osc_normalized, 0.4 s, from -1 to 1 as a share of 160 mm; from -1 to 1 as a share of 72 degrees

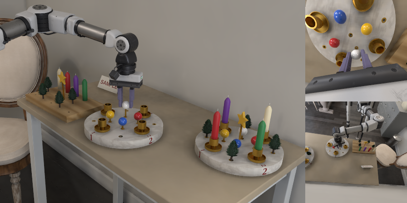R 673 -281 82, 0 -1 -100, -42 91 -1, 28. Base. Camera -251 -1058 575, 76 54 -37, 59 -80 5

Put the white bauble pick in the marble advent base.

[0.000, 0.000, -0.028, 0.000, 0.000, 0.000, 0.99, 0.000, 0.000, 0.000]
